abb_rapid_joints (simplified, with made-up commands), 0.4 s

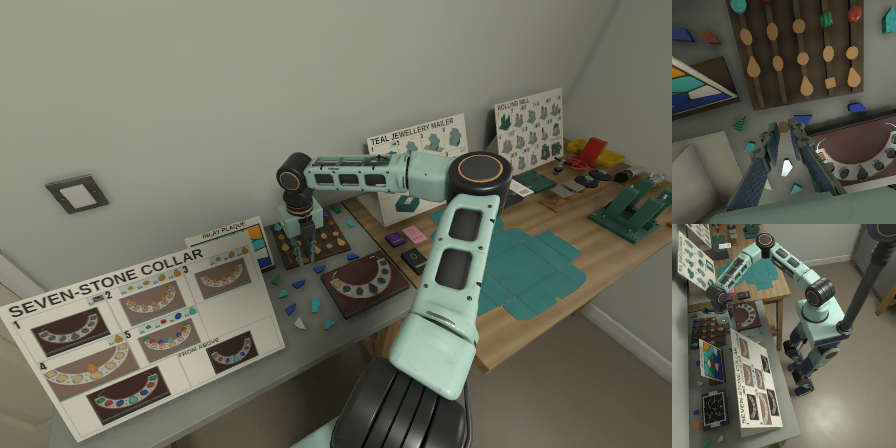R joints 62 76 82 107 -79 78 44, 503 -86 931, 1 0 -100, -2 -100 0, 19. Torso joints 415. Base. Head -29 43. Camera -7 95 1557, 64 -35 -68, -48 -88 0
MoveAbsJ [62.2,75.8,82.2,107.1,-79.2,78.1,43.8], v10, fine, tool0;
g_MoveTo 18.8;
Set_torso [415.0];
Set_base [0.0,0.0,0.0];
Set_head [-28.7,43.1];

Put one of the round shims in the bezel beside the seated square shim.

MoveAbsJ [77.2,74.9,84.0,121.4,-80.5,77.3,36.1], v300, fine, tool0;
g_MoveTo 17.8;
Set_base [-0.1,0.0,0.0];
